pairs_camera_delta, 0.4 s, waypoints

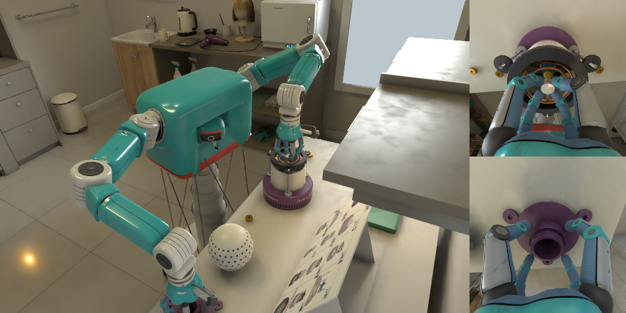R -110 371 804, 6 83 55, -99 13 -8, 74, tips 0 -43 123, 43 0 123, 0 44 123, -43 0 123. L 181 -4 1107, 6 84 54, 14 53 -84, 20, tips 0 17 123, 16 0 123, 0 -17 123, -17 0 124. Base. Camera 783, -6 -83 -55

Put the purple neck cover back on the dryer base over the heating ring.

R: position x=+1 y=+11 z=+8 rotation rx=+0.0 ry=+0.0 rz=+0.3 grip=-1 thumb thumb_x=+0 thumb_y=+0 thumb_z=+0 index index_x=+0 index_y=+0 index_z=+0 middle middle_x=+0 middle_y=+1 middle_z=+0 ring ring_x=+0 ring_y=+0 ring_z=+0 | L: position x=+19 y=-45 z=+17 rotation rx=+0.1 ry=+0.2 rz=-0.3 grip=+8 thumb thumb_x=+0 thumb_y=+4 thumb_z=+0 index index_x=+4 index_y=+0 index_z=+0 middle middle_x=+0 middle_y=-4 middle_z=+0 ring ring_x=-4 ring_y=+0 ring_z=+0 | base forward=+0 left=+0 turn_left=+0.0
